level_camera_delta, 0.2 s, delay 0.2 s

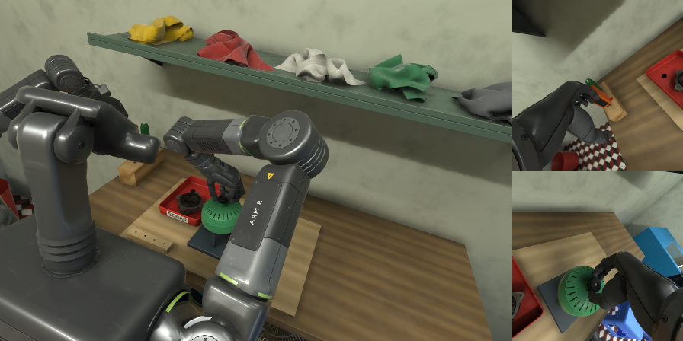R -32 530 636, 0 100 0, 99 0 10, 30, tips 15 24 124, 23 69 126, 7 69 125, -10 40 66, -21 39 60. L -401 456 831, 0 100 0, -37 0 -93, 69, tips 15 -5 124, 21 -89 125, 5 -89 125, -12 -89 122, -27 -91 109. Base. Camera 711, 6 56 83, 99 -11 0

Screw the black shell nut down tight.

R500500499500395500499t499500500i500500500m500500500r500500500l500500500 L500500500500500500501t500500500i500500500r500499500l500500500 B500500500
